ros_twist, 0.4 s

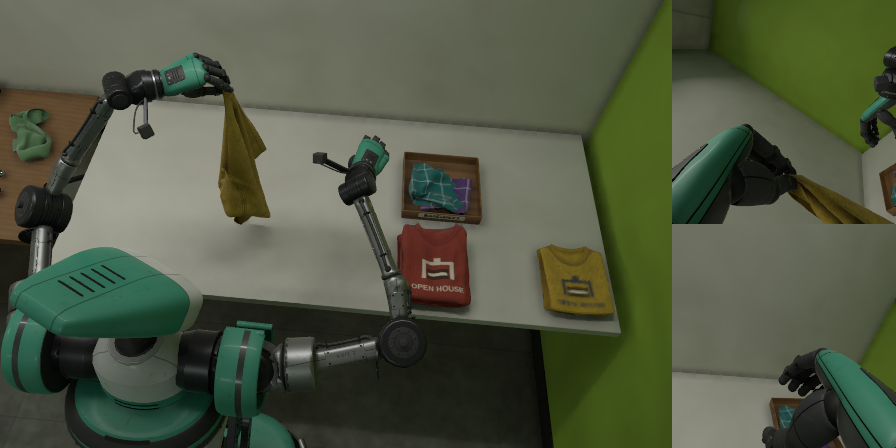R 593 -377 1176, 50 20 -84, 82 -41 39, 52, tips 15 13 125, 21 81 125, 4 80 125, -13 81 122, -28 83 109. L 580 -75 1376, 52 -55 -66, -11 72 -69, 0, tips 17 -43 125, 21 -55 127, 5 -48 126, -13 -47 121, -27 -49 109. Base. Camera -360 -400 2262, 57 4 -82, 11 -99 2

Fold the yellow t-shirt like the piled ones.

right_twist: {linear: {x: -0.022, y: 0.003, z: -0.058}, angular: {x: 0.58, y: -0.03, z: 0.25}}
right_gripper: {position: 0.053}
right_thumb: {thumb_x: 0.000, thumb_y: 0.000, thumb_z: 0.000}
right_index: {index_x: 0.000, index_y: 0.000, index_z: 0.000}
right_middle: {middle_x: 0.000, middle_y: 0.000, middle_z: 0.000}
right_ring: {ring_x: 0.000, ring_y: 0.000, ring_z: 0.000}
right_little: {little_x: 0.000, little_y: 0.000, little_z: 0.000}
left_twist: {linear: {x: -0.016, y: 0.011, z: 0.003}, angular: {x: 0.20, y: -0.26, z: -0.36}}
left_gripper: {position: 0.000}
left_thumb: {thumb_x: 0.000, thumb_y: 0.000, thumb_z: 0.000}
left_index: {index_x: 0.000, index_y: 0.000, index_z: 0.000}
left_middle: {middle_x: 0.000, middle_y: 0.000, middle_z: 0.000}
left_ring: {ring_x: 0.000, ring_y: 0.000, ring_z: 0.000}
left_little: {little_x: 0.000, little_y: 0.000, little_z: 0.000}
cmd_vel: {linear: {x: 0.000, y: 0.000}, angular: {z: 0.000}}
